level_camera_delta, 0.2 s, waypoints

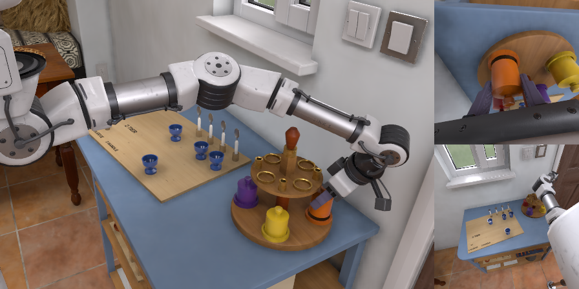R 268 569 716, -36 87 34, -70 0 -72, 49. Base. Camera 644, 2 51 86, 100 -3 0

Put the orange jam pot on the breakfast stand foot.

R500505500500500500490 B500500500
